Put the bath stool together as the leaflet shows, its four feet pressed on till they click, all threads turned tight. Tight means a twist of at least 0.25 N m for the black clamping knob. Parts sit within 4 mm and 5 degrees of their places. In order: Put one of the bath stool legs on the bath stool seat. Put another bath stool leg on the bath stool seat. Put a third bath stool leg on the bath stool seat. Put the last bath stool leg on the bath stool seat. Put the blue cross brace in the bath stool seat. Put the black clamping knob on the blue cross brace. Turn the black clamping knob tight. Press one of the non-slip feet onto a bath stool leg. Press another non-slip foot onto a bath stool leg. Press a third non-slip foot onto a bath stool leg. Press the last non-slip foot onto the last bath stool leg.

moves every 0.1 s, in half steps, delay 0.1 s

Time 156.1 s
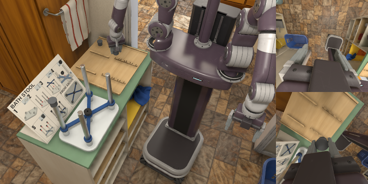C550 R471753526492597522593499537040e499634507 L602711366503600493415506552094e608610422

R468448378496442499500
R468450378497442500500
R469452376498442499500
R469452373497444497500
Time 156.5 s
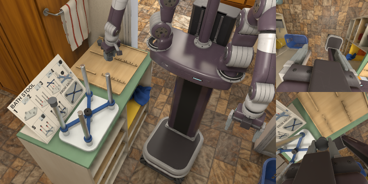C550 R464742501485597517571499571040e501623494 L602711366503600493415506552094e608610422

R469456373497446497500
R467458375496448499500
R467460372497450500500
R467462372497452500500
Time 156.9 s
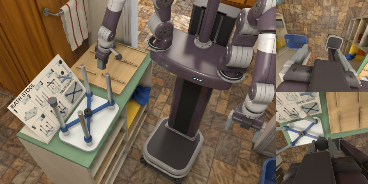C550 R457733476481598510540499592040e499615483 L602711366503600493415506552094e608610422

R470464372497454500500
R470466372496458499500
R470468369498462499500
R470470369498464499500
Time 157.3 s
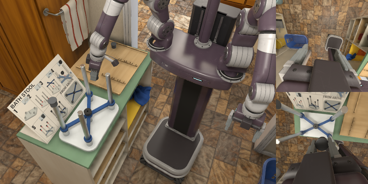C550 R451725450479598503510499600040e499614474 L602711366503600493415506552094e608610422

R469474371497466500500
R469478371497468500500
R468482368497468500500
R470486375497470500500
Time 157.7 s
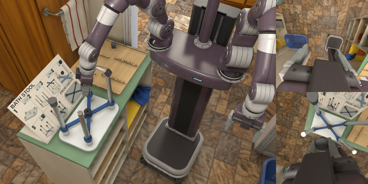C550 R444721423480598499486499599040e495619462 L602711365503600493415506552094e608610422

R478496402497478500500
R487504439497486500500
R494506474
R499500492
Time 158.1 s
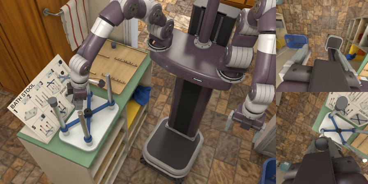C550 R439721405481598495473499596040e491627452 L602712365503600493415506552094e608610422

hold
R502498501
hold
hold
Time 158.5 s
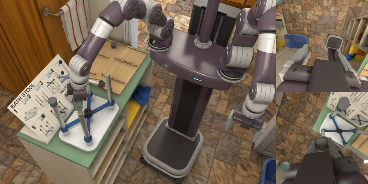C550 R439721405481598494472500596040e491628451 L603711366503600493415506552094e608610422

hold
hold
hold
hold
hold
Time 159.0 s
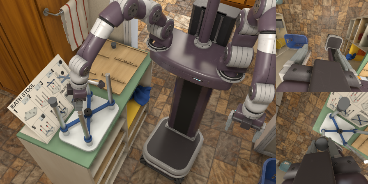C550 R439721405481598494472500596040e491628451 L602711366503600493415506552094e608610422

R502498504
hold
R502498504
R502498504
hold
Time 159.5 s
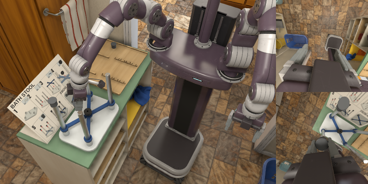C550 R439721405481598494472500596040e491628452 L602711365503600493415506552094e608610422

hold
R500508503499500502500
R500522503
R500538503
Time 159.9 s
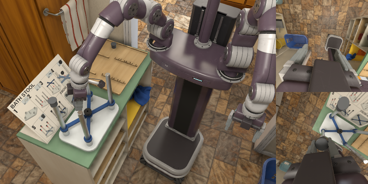C550 R439722405480598494472500596040e491628452 L602711365503600493415506552094e608610422

R500546503499500502500
R500540503
R500526503
R500524503
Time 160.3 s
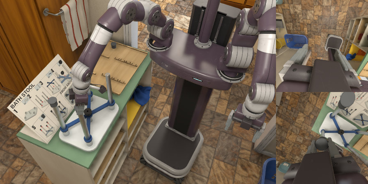C550 R439730405480598494472500596040e489632450 L602711365503600493415506552094e608610422

R502530504
R502532504
R502528504
R503524503
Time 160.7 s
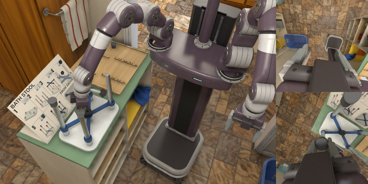C550 R439736405479598493473501596040e487635448 L602711365503600493415506552094e608610422

R503526503
R502526504
R502526504
hold
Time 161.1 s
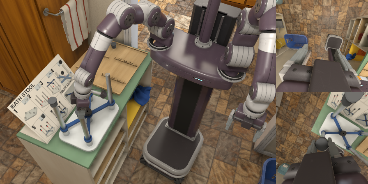C550 R439737405478597493473501596040e487636447 L603711366502600493415506552094e608610422

hold
R503512505
R503500505
R502496504
R502492504
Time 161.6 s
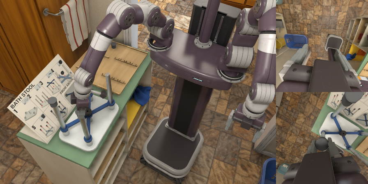C550 R439737405479597493473501596040e487636448 L603712365503600493415506552094e608610422

hold
hold
hold
R502494504500500500516
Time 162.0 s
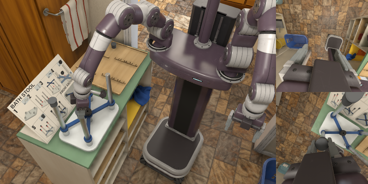C550 R439737405479598493473501596040e487635448 L602711365503600493415506552094e608610422

hold
R505498504
hold
hold
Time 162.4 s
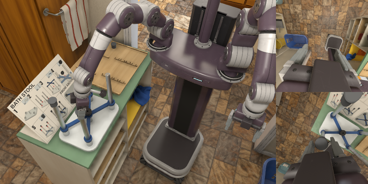C550 R439737406479598493473501596056e487635448 L603711366503600493415506552094e608610422

hold
hold
hold
R502484504
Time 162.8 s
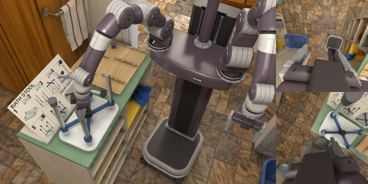C550 R439737405480598494473501596056e487635448 L602711365503600493415506552094e608610422

R503468508
R508458528499504502500
R514456554499512502500
R519472592496518502500
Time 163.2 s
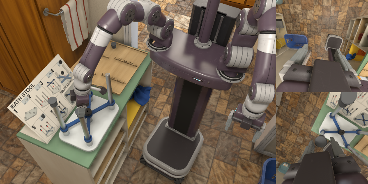C550 R440732408479598493473501596056e489631451 L602711365503600493415506552094e608610422

R521494620496524502500
R519512632497526500500
R515524631500528500500
R512532631501528498500
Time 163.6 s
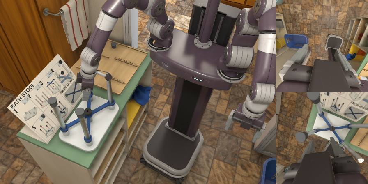C550 R444729429477597494488504599056e493622463 L603711366503600493415506552094e608610422

R513538629501528498505
R512540631503530500500
R512542631504530498516
R510544630504530498500
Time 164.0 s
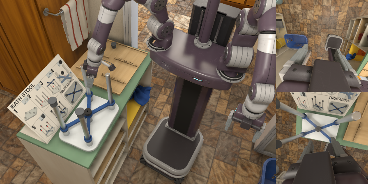C550 R446737455476597498508504600061e491621473 L602711365503600493415506552094e608610422

R510544630503532497500
R510544630503534500500
R512544631503534500500
R512542631504534498500
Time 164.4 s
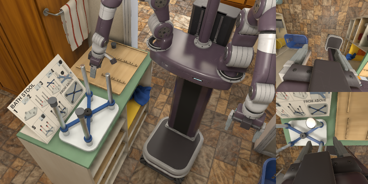C550 R448746481478598504530503595072e489627485 L602711366503600493415506552094e608610422

R512542631504536498500
R512542628504536501500
R512542628504536501500
R513540629504534498500
